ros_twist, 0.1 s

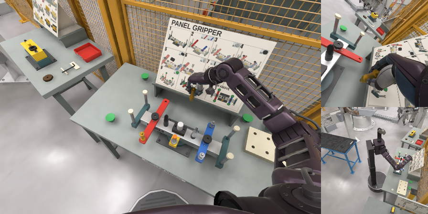R 526 -212 195, 1 0 -100, 79 62 1, 8, tips 14 23 104, 20 46 105, 7 42 105, -9 36 47, -18 35 43. Base. Head -8 55. Camera 124 -15 690, 57 -8 -82, -14 -99 0

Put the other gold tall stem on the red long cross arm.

twist: {linear: {x: 0.004, y: 0.006, z: -0.001}, angular: {x: 0.00, y: 0.00, z: 0.00}}
gripper: {position: 0.000}
thumb: {thumb_x: 0.000, thumb_y: 0.000, thumb_z: 0.000}
index: {index_x: 0.000, index_y: 0.000, index_z: 0.000}
middle: {middle_x: 0.000, middle_y: 0.000, middle_z: 0.000}
ring: {ring_x: 0.000, ring_y: 0.000, ring_z: 0.000}
little: {little_x: 0.000, little_y: 0.000, little_z: 0.000}
cmd_vel: {linear: {x: 0.074, y: 0.019}, angular: {z: 0.44}}
head: {pan: 0.00, tilt: 0.00}
